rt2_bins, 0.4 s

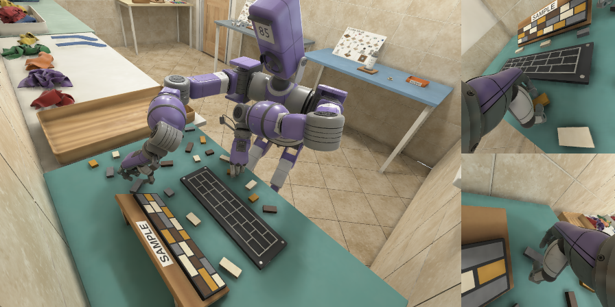R 670 -203 30, 0 1 -100, 42 -91 -1, 20, tips 17 22 107, 17 71 108, 6 44 74, -10 40 66. L 415 7 10, -1 -1 -100, -87 -50 1, 8, tips 18 -30 107, 18 -62 108, 6 -44 67, -10 -41 59. Base. Camera 954 277 605, -67 -37 -64, -55 83 10

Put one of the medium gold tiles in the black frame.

0 128 128 128 128 128 128 201 128 128 128 128 128 128 128 128 128 128 128 128 141 128 154 127 131 101 255 128 128 128 128 128 128 128 127 126 128 127 126 128 128 128
